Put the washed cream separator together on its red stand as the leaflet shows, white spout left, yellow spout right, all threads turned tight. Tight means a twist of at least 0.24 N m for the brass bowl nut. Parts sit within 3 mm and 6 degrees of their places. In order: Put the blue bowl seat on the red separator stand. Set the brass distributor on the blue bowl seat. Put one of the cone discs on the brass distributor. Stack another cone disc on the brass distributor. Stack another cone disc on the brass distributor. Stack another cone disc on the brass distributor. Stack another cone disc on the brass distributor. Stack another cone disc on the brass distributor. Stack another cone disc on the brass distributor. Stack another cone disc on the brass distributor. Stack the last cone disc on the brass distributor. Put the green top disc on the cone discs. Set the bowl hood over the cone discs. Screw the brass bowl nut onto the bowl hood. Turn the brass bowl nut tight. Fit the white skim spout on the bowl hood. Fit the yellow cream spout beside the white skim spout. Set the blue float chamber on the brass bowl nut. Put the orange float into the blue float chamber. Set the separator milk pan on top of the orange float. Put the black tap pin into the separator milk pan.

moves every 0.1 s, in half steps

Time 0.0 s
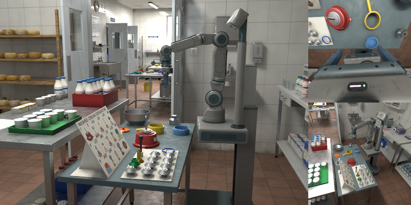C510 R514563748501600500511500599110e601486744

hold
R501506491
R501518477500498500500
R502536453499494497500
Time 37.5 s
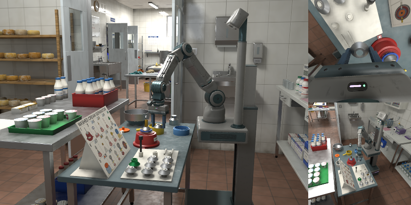C510 R499613676501600500413501549057e542504736

R452454595502500501500e522478558
R452454595
R451458597
R452462595
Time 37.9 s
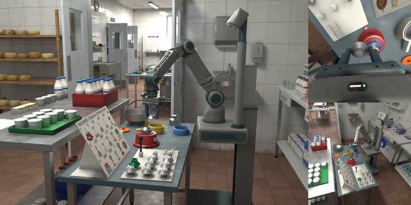C510 R490603695501600500413500549057e546500747

R455478587
R462496573
R474518550
R486532529
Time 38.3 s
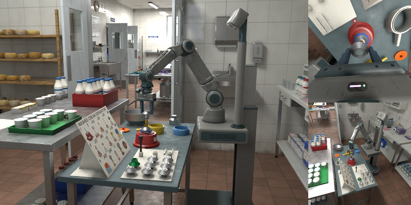C510 R483601709501600500413501549057e547500753

R495530511
R499518502
hold
R501502498
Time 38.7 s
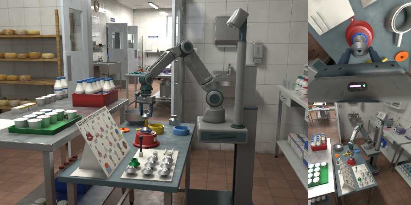C510 R482606712501600500413500549057e545501753

hold
hold
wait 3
R500516500499500497500
R501530503
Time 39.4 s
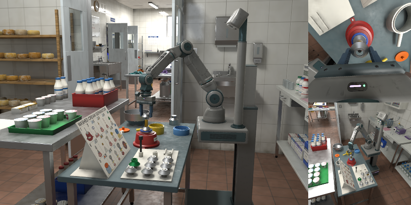C510 R482607712501600500413501549057e544502753

R499540502
R502536501
R503530499
R500524500
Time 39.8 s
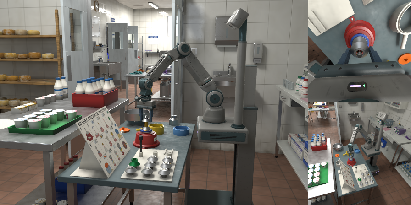C510 R482614712502600500413501549057e540504753

R500530500
R500538500
R500542500
R500538500
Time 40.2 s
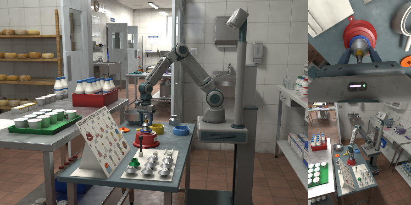C510 R482621712502600500413501549057e537507753

R500526500
R500516500
hold
hold
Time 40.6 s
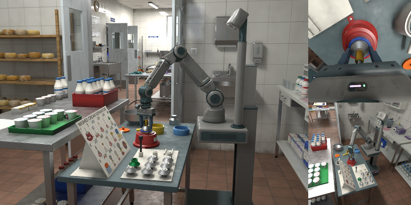C510 R482626712502600500413501549057e535509752

hold
R500498500500500500517
hold
R500500500
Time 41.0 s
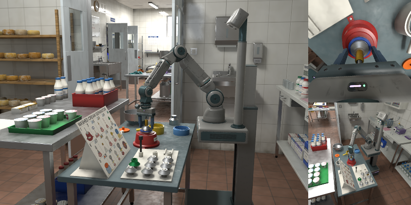C510 R482625712502600500413501549074e535509752

hold
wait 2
R500480500
R500462500
R501446496
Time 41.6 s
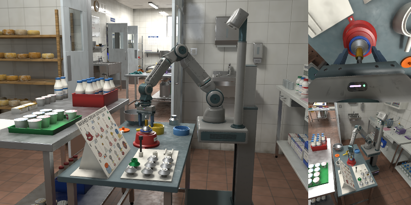C510 R482622712502600500413501549074e537507752

R503446485
R506456458500502500500
R510470430500506500500
R512486405500510500500e488510456
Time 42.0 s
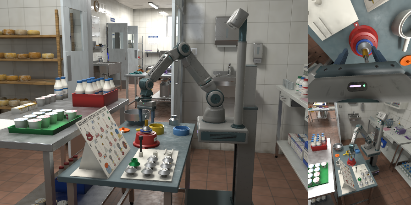C510 R483613704502600500414501551074e540504749

R513498393500514500500e481518449
R515504390500516500500
R515506386500516500500
R515504386500516500500
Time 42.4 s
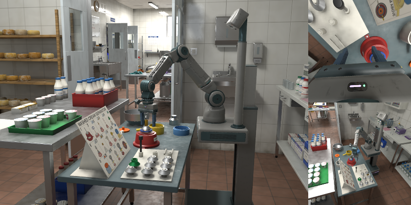C510 R486613680502600501420501560074e536508738

R516506388500516500500
R516504388499516502500
R516506388499516502500
R514508387499516502500
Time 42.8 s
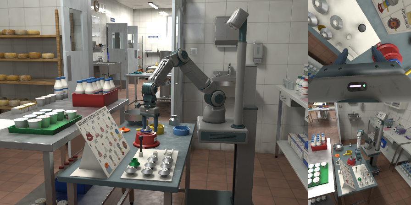C510 R488615657501600501427500569074e534514723

R513512389500516500500
R515520390499516502500
R514534395499514502500
R513552411499512502500
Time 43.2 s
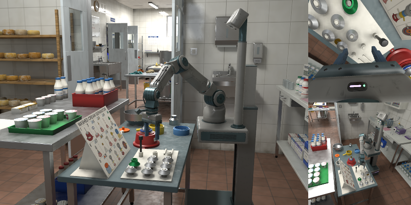C510 R491619638501600501434500575074e532524707

R507564431500510500500
R505564460
R503552481
R501534496e489520495
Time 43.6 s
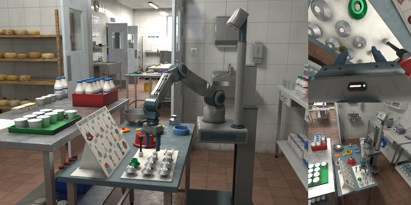C510 R492632628501600502438499578074e531535697

R501518498
hold
R500502500
hold
hold
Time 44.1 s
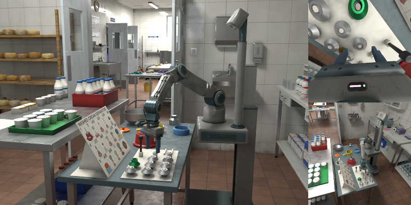C510 R492633628500600501438499578074e530536697

hold
hold
R501520503500502500500
R501540503
R501558503
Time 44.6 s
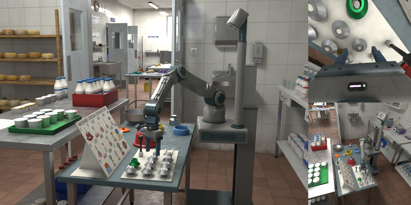C510 R492637628500600501438499579074e529538697

R500554500
R500540500
R500522500
hold
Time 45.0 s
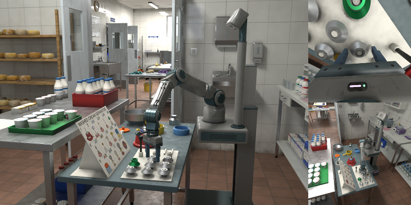C510 R492646628500600501438499579074e528542695

hold
hold
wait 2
R500500500500500500480
hold
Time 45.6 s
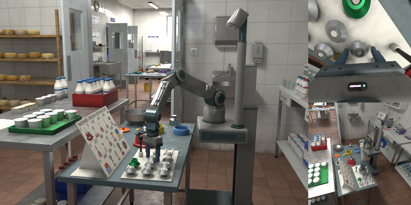C510 R492646628500600501438499579057e528542695

hold
hold
R500500500500500500495
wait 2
R500480500
R499460502
R498432511
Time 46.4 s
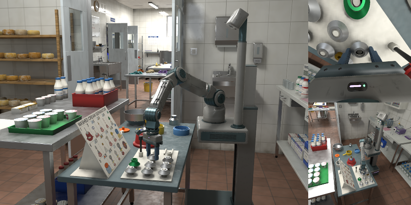C510 R492642628500600501438499579057e529540696

R498420525
R494416549
R492424574
R486438594
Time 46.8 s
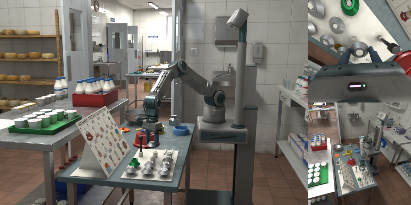C510 R491628635500600501438499579057e531528705

R486448601
R487456604e509444580
R487458604
R485458607
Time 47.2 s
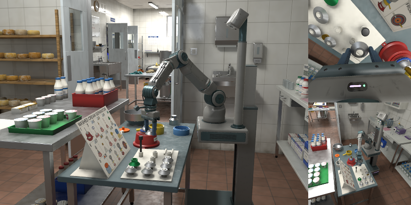C510 R489618655500600501438500579057e533516720

R486458605
R487460607
R487460607
R486460605
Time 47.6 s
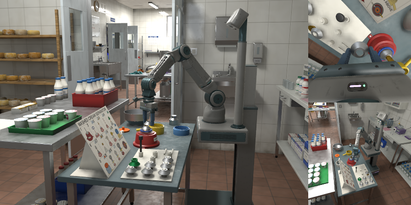C510 R486609678501600500438500579057e539506734

R486458605
R485462607
R486468605
R488484595
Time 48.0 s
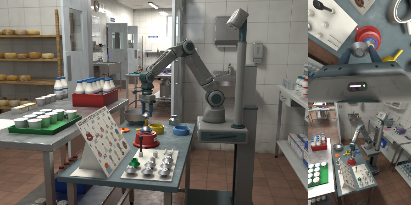C510 R484601700501600500438500579057e547500745

R489502579
R494522553
R496532528
R499530509
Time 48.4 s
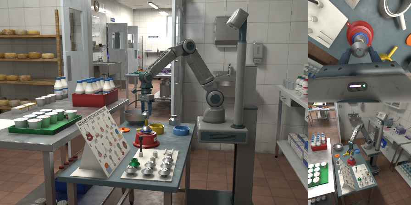C510 R482604711501600500438500579057e548499749

R499518502
R500508500
hold
hold
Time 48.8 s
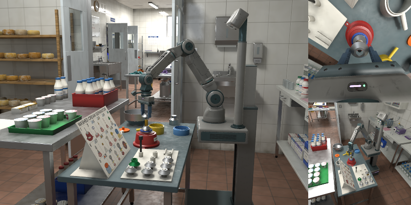C510 R482606712501600500438500579057e547500749

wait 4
R500518500501500498500e485508505
R500536500
R499544502
R502538501
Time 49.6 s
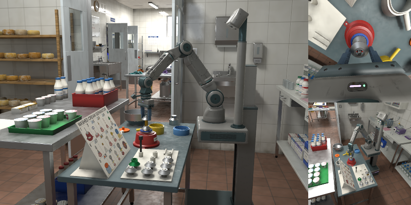C510 R482611712502600501438500579057e543502750

R502532501
R500534500
R500540500
R500546500
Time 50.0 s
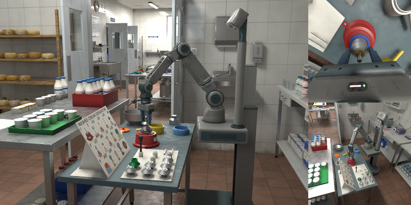C510 R482619712502600501438500579057e540505749

R500538500
R500522500
hold
hold
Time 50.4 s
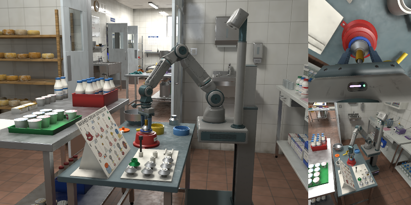C510 R483625712502600501438500579057e537507748

hold
R500500500500500500517
hold
hold
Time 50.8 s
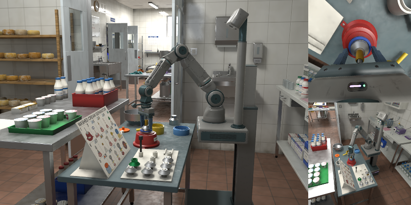C510 R483625712502600501438500579074e537507748

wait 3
R500480500
R500456500
R499424497
R503404492500498500500
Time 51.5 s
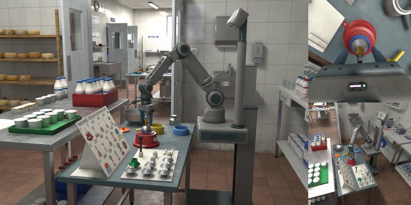C510 R482619712502600501438500579074e541504749

R509394475500494500500
R516400458500492500500
R524422434500490500500
R529444419501488498500
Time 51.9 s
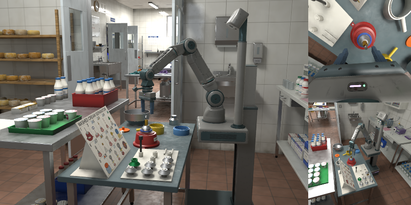C510 R484599706501600501435500576074e550498747

R529468419501488498500
R526488428500492500500
R522500438500494500500
R522506438500492500500
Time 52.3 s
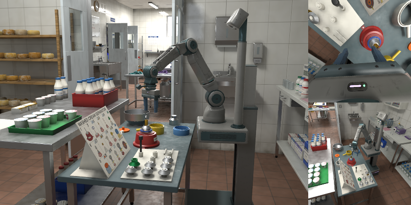C510 R489593690501600501430500572074e550498741

R526514424498490499500
R533522407497488501500e474522464
R538530395499488502500
R538536395499488502500
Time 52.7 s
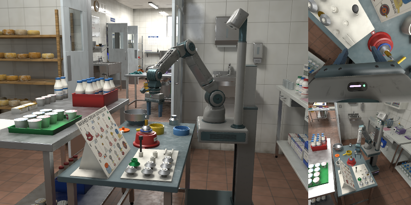C510 R496597671501600501425500566074e545502734

R537544400500486500500
R535552403498486499500
R534560405500486500500
R533562407499488502500
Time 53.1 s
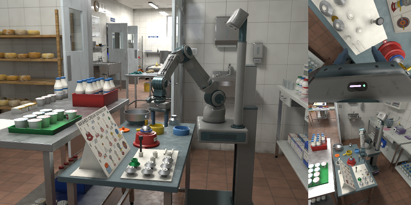C510 R501606654501600501420500560074e540510721

R532564408499488502500
R532566411497488501500
R531570413498488499500
R528570420498492499500
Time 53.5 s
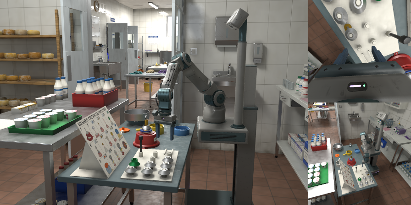C510 R508619635501600501415500552074e536521706

R520564441499496502500
R514552464499498502500
R507534486
R501520496
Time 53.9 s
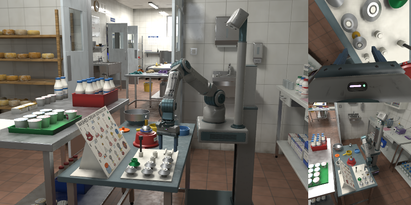C510 R512632625500600501413500550074e535529697

hold
hold
hold
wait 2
R502522501
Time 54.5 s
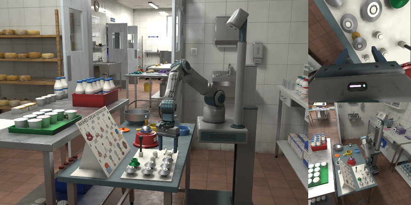C510 R511633624500600501413500550074e535530697

R501542503
R501558503
R500554500
R500542500e487526494
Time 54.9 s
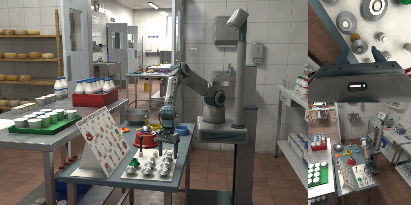C510 R512642625500600501413500550074e533534695

R500524500e489516498
hold
R500502500
R500500500
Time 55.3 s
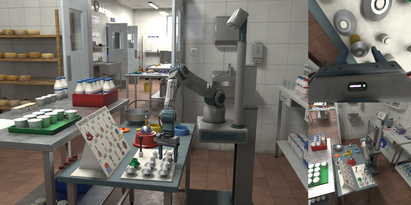C510 R512646625500600501413500550074e532537694

hold
hold
hold
R500500500500500500480
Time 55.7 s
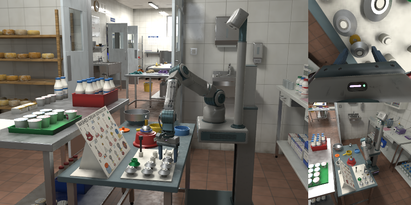C510 R512646625500600501413500550074e532537694

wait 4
R500500500500500500495
hold
hold
R500480500
R498458503
